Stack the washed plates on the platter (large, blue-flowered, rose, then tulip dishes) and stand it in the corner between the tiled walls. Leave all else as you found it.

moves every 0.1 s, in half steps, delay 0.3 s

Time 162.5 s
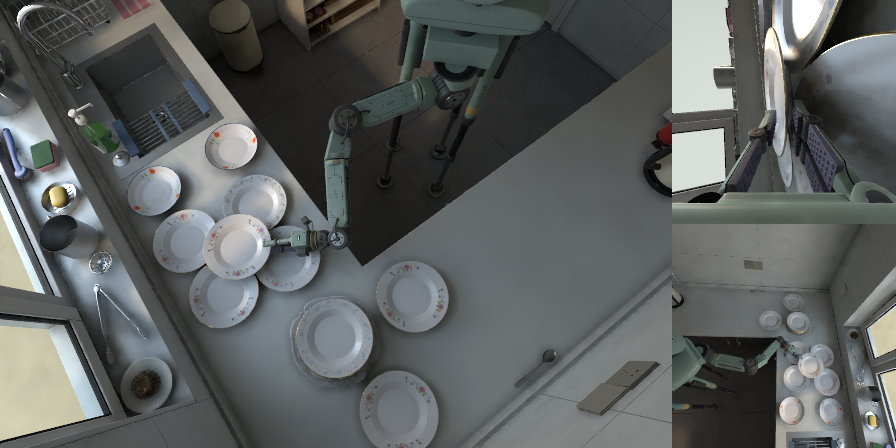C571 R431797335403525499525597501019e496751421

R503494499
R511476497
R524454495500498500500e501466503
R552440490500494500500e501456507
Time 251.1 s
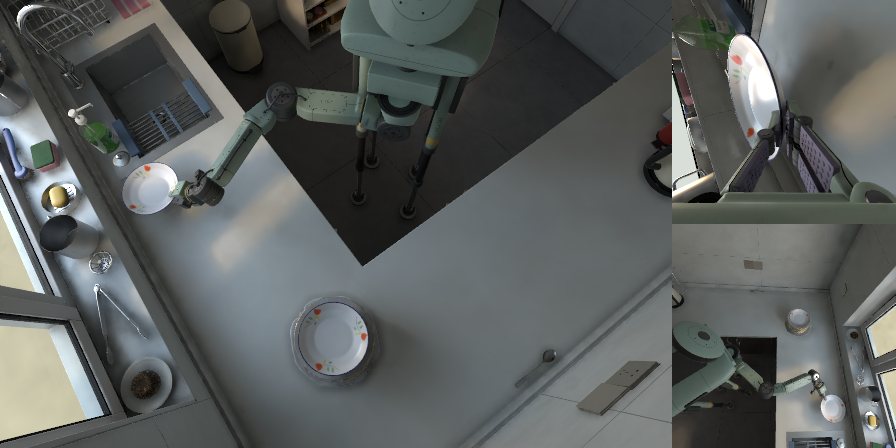C571 R349788378425562522560578482005e447745437

R585450447501476498500e513460521
R588454446500472500500e513464521
R590456445502468501500e513470521
R590460445503468499500e512476520
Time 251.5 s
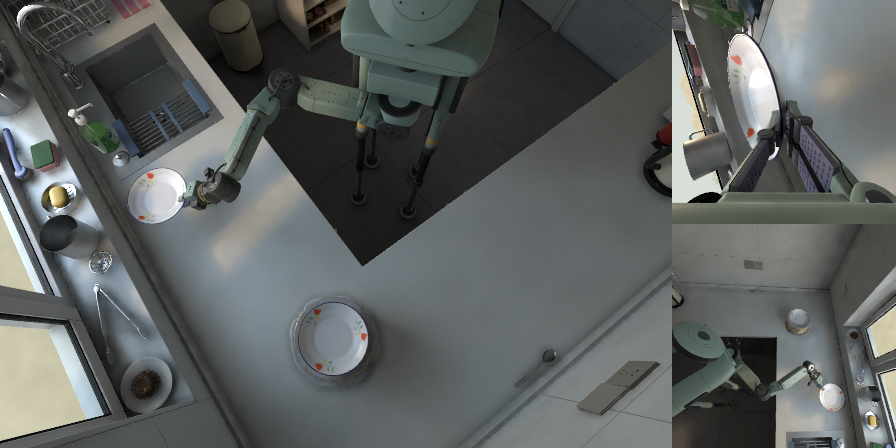C571 R366775368423563511563577493005e450736443

R592462442501466498500e511478518
R592466442501462498500e510480515
R591470443503462499500e508486514
R589472444501462498500e507488508
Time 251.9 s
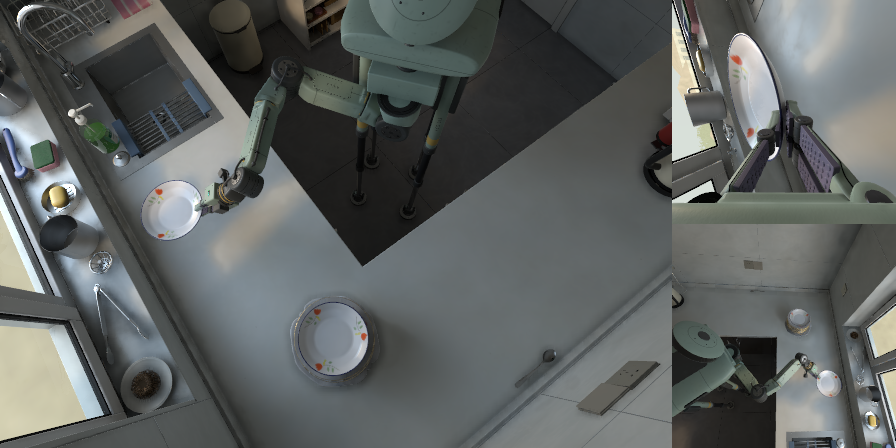C571 R385766356424565494564576508005e452730447

R587476443501462498500e504492505
R586476445501462498500e502496501
R585478442501460498500e499498497
R581480445501462498500e498500492
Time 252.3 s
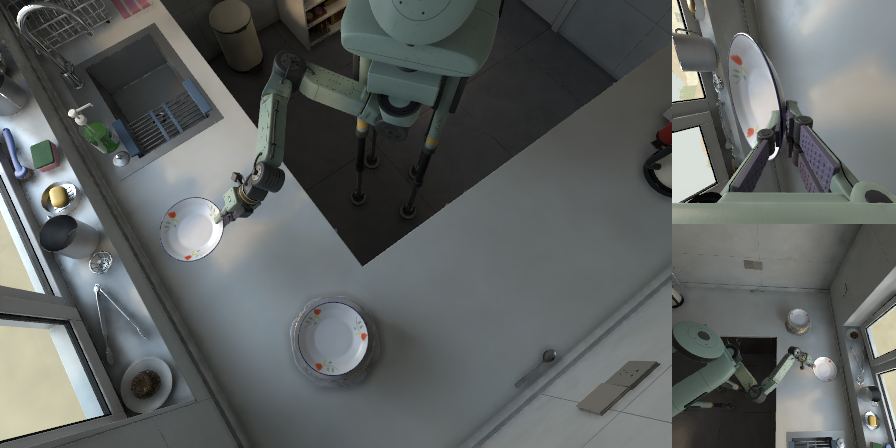C571 R404760345430567475561574526005e454727450

R582482443498462499500e496502486
R581484442498462499500e495504484
R584484437499462497500e493502476
R585486438501462498500e491504467
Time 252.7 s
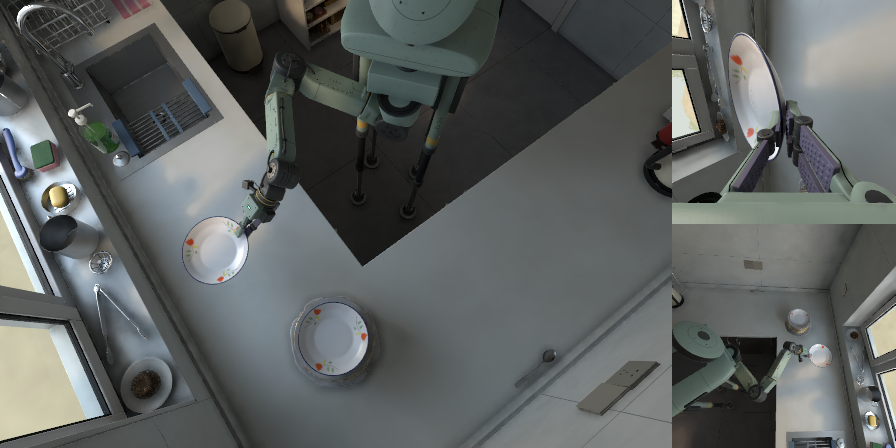C571 R422756333441569458553572544005e454726449

R588488432500462500500e489506462
R588490432498464499500e490508453
R590492429499464497500e492504445
R587494430499468497500e494500442
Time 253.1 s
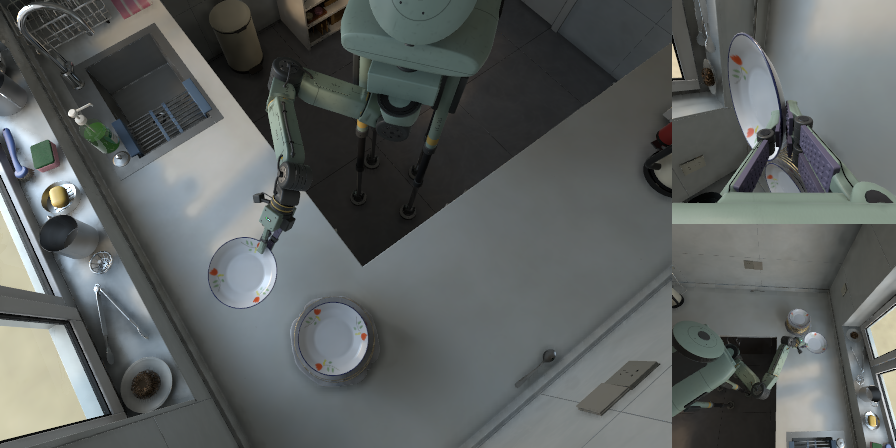C571 R439754320457571444540571558005e453726444

R587498430498470499500e495502435
R586500431498474499500e497504432
R586506431498476499500e501504429
R585510430498480499500e504504427
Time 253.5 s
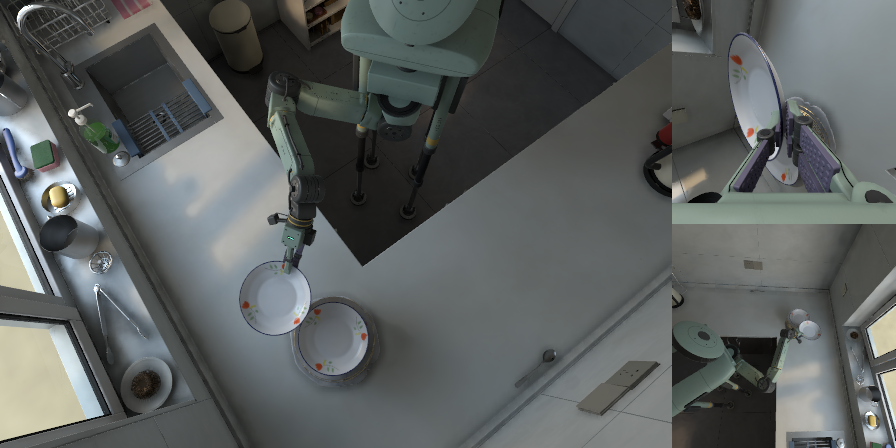C571 R461753303476572436524569568005e451727428

R586518431497484501500e508504424
R582524436497488501500e510504428
R563534453498492499500e510506446
R540538470
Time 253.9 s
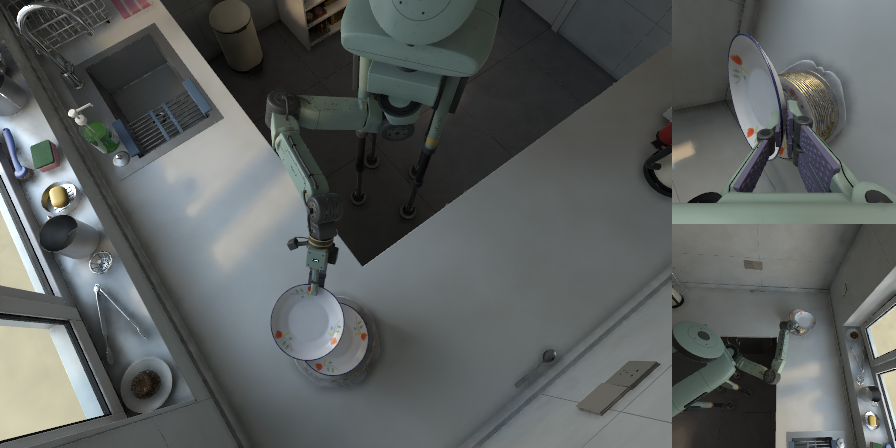C571 R477755291485573434515568572005e451727416

R519526486496498500500
hold
R499498502
hold
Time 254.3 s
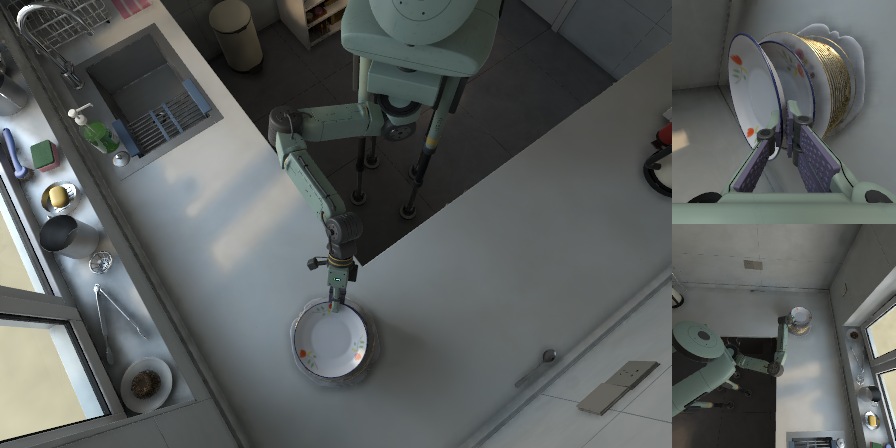C571 R489763281489573433512568572005e454729402

R500500500
R500510500500500500500
R500520500502500501500
R498520499
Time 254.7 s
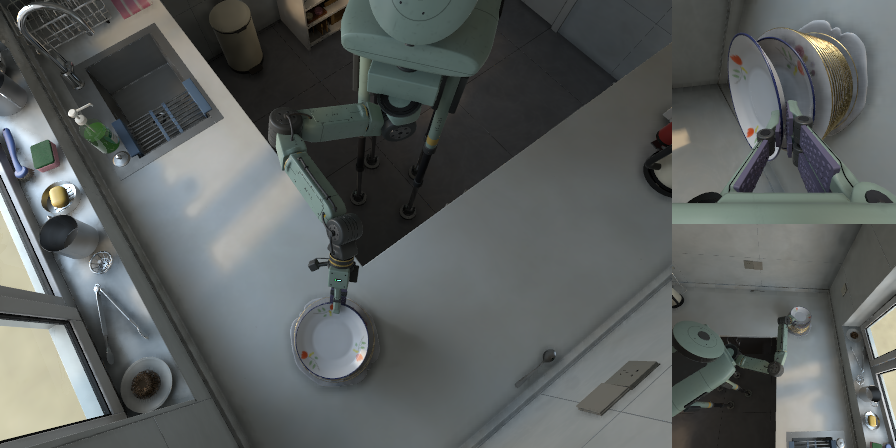C571 R489763281489573432511569572005e454729402

R500514500
R500508500
R500508500500500500514
R500504500503500499511
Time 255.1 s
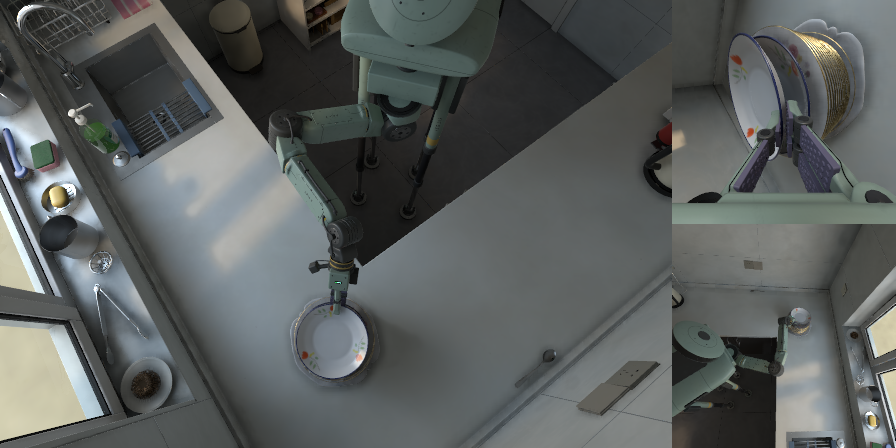C571 R489767281489574434511567573005e453730401

hold
R500498500
R500498500500500500505
R501492503
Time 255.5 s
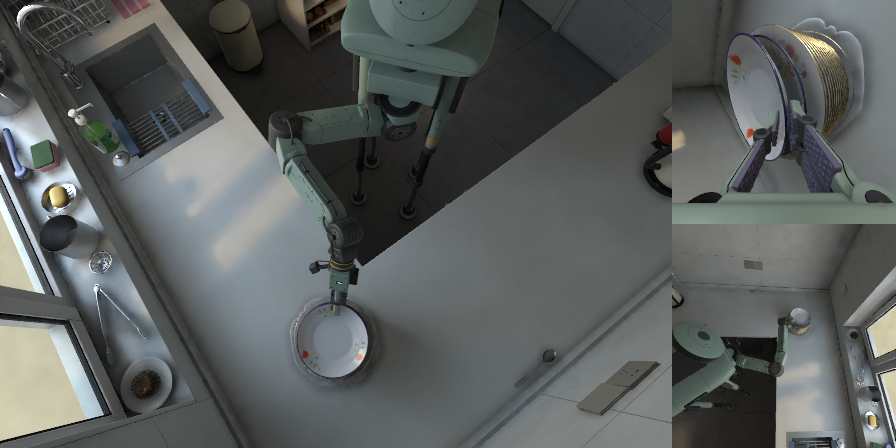C571 R489768281489574434511567573016e453731401

R501488507
R503486515
R504486521
R505484524e499484522
